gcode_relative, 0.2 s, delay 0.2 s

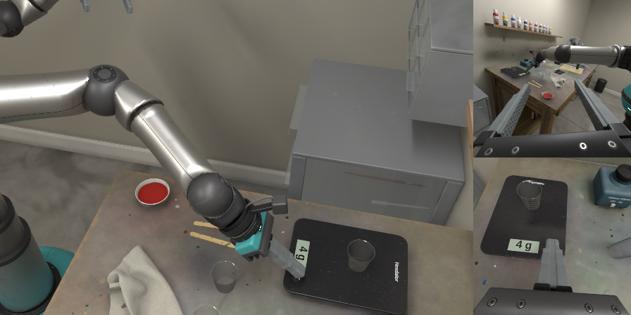R 472 -610 49, 48 -47 -74, -69 -72 1, 0. L 419 40 267, -21 -97 -7, -95 19 24, 80. Camera 132 -962 840, 36 59 -72, 85 -53 -1

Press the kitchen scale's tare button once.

T1 G91 G1 X0.2 Y-0.2 Z-5.7
